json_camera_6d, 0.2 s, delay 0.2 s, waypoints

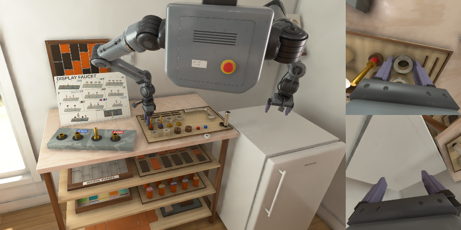R 570 -23 1293, 7 56 83, -97 -15 18, 94. L -154 40 1463, -4 88 48, -34 -46 82, 55. Base. Camera 766, 4 -88 -48
{"right": {"position": [0.570, -0.023, 1.293], "rotation": [-0.225, 0.815, -0.533, -0.972, -0.149, 0.183], "gripper": 0.094}, "left": {"position": [-0.154, 0.040, 1.463], "rotation": [-0.939, 0.136, -0.316, -0.342, -0.463, 0.817], "gripper": 0.055}, "base": [0.000, 0.000, 0.000]}

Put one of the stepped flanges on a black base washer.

{"right": {"position": [0.570, -0.023, 1.293], "rotation": [-0.225, 0.815, -0.533, -0.972, -0.149, 0.183], "gripper": 0.094}, "left": {"position": [-0.182, -0.003, 1.423], "rotation": [-0.938, 0.133, -0.321, -0.345, -0.460, 0.818], "gripper": 0.045}, "base": [0.000, 0.000, 0.000]}
